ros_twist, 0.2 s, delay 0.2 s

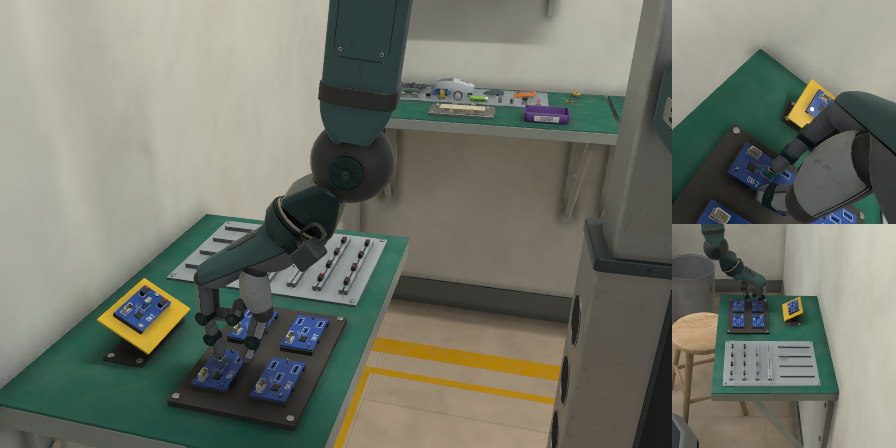R 114 -495 39, 11 -2 -99, -8 -100 1, 6, tips 15 33 124, 15 64 127, 7 44 74. Base. Camera 622 -257 427, -88 -22 -41, -25 97 0

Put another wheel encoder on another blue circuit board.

twist: {linear: {x: 0.001, y: 0.000, z: 0.049}, angular: {x: 0.09, y: 0.13, z: 0.20}}
gripper: {position: 0.005}
thumb: {thumb_x: 0.000, thumb_y: 0.000, thumb_z: 0.000}
index: {index_x: 0.006, index_y: -0.020, index_z: -0.003}
middle: {middle_x: 0.000, middle_y: 0.000, middle_z: 0.000}
cmd_vel: {linear: {x: 0.000, y: 0.000}, angular: {z: 0.00}}
